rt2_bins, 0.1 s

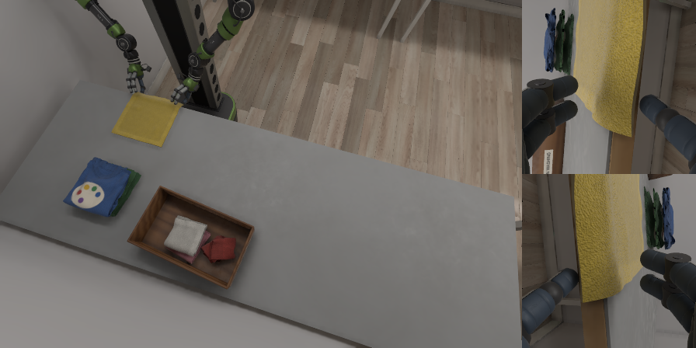R 271 -110 788, 89 35 -29, 31 0 95, 51, tips 0 -35 146, 12 34 147, -12 34 147. L 271 116 787, 89 -34 -29, -31 0 -95, 51, tips 0 35 145, 12 -33 147, -12 -34 147. Base. Camera 887 732 1835, -33 -9 -94, -28 96 1

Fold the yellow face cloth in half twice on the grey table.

0 128 128 128 128 128 128 171 128 130 128 128 127 128 128 126 128 128 128 128 128 128 128 169 128 127 128 128 129 128 128 129 128 128 128 128
